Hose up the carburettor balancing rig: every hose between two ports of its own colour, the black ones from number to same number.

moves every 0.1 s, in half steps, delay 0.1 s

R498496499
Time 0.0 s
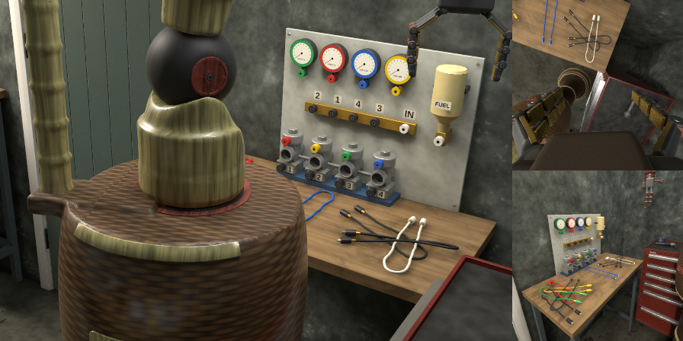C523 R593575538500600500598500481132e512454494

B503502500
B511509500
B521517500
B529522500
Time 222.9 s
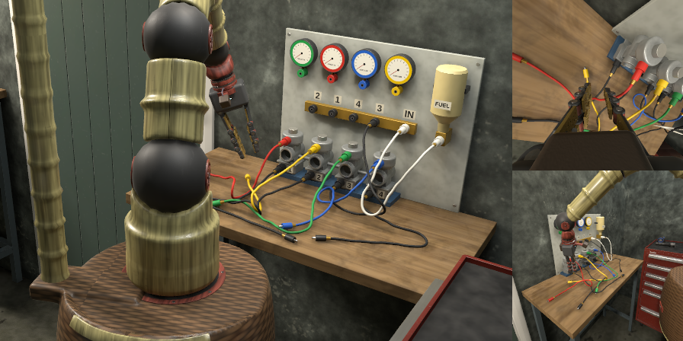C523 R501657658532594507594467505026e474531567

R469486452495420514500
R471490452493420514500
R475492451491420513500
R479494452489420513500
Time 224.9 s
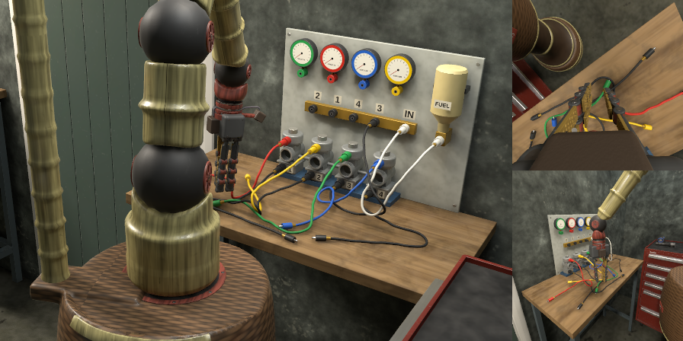C523 R487665619493600496459500591026e480520550

R499512504512522497495
R496526509521544493500
R496534507526558489500
R496530509526560487500
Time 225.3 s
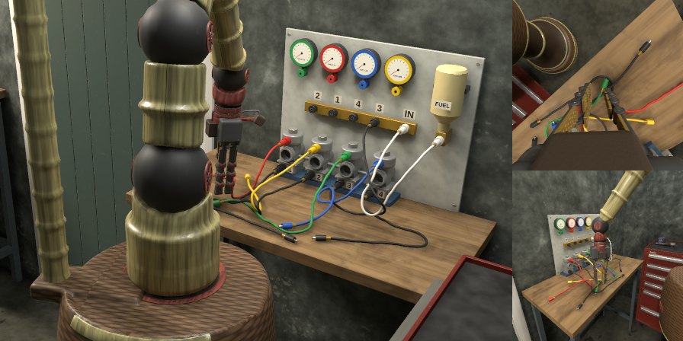C523 R486668620495600504473495596026e479520549

R498534509521554486500
R497538511517542487500
R498534509511526493500
R501524504506510498479
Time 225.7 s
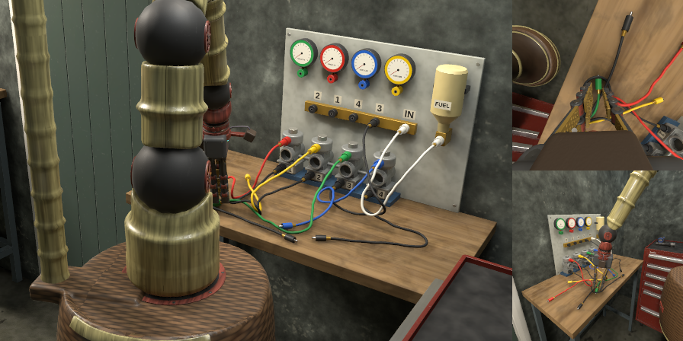C523 R486676622508598518507482598021e475522550

R504510501502502499500
hold
hold
hold
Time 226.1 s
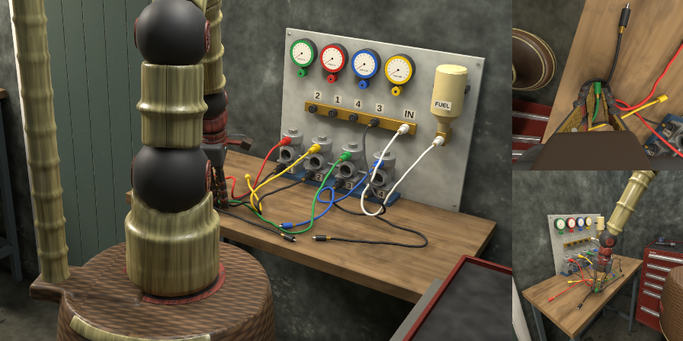C523 R486679623510598520512479597014e475524552

hold
hold
hold
hold
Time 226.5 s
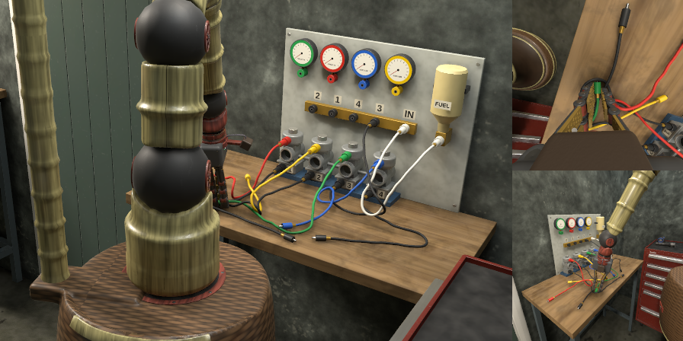C523 R486679623510598520511479597013e475524552

hold
hold
R506486498
R509472502500502500500
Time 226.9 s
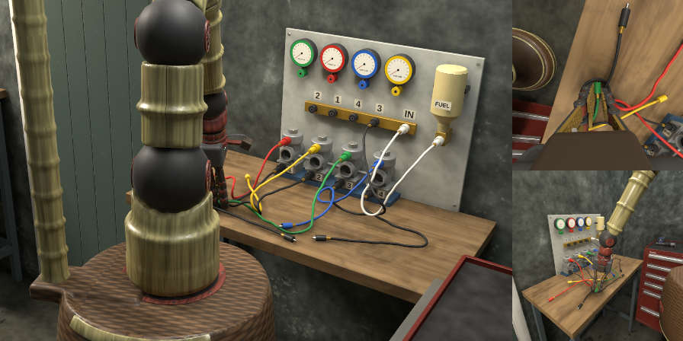C523 R486679623510598520511479597013e475524552

R497462519497514505500
R479464538492528510500
R471480557486548518500
R473496565484564525500
